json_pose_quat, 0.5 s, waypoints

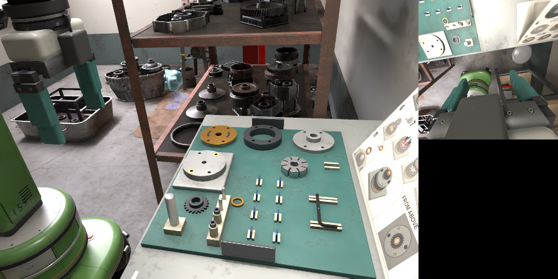R 594 -313 326, 0 0 -100, 0 -100 0, 94. Base. Camera 877 -651 507, -22 83 -52, 97 21 -8
{"arm": {"position": [0.594, -0.313, 0.326], "rotation": [0.000, -1.000, 0.000, 0.000], "gripper": 0.094}, "base": [0.000, 0.000, 0.000]}

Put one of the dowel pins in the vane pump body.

{"arm": {"position": [0.595, -0.313, 0.197]}}
